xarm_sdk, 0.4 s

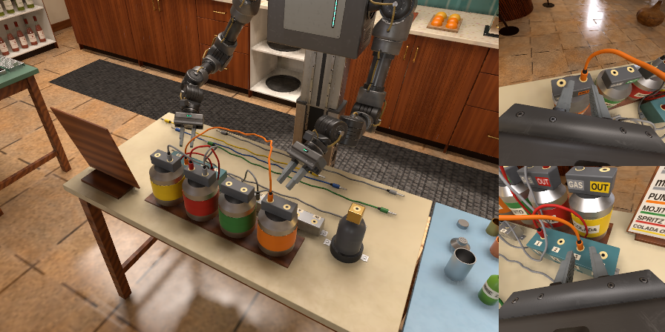R 504 -315 126, 75 36 -55, 49 -86 10, 28. L 624 154 231, 79 -30 -54, -41 -91 -9, 29. Base. Camera 1361 451 935, -67 -38 -63, -50 87 0
right.set_servo_cartesian([503.8, -315.2, 126.5, 169.4, -56.0, 38.5])
right.set_gripper_position(217)
left.set_servo_cartesian([624.5, 154.2, 231.4, -170.3, -56.8, -32.3])
left.set_gripper_position(225)
base.move(0.0, 0.0, 0.0)

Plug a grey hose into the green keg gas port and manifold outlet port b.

right.set_servo_cartesian([491.8, -328.0, 126.9, 150.9, -42.7, 51.1])
left.set_servo_cartesian([596.0, 176.8, 196.3, -154.8, -44.1, -46.3])
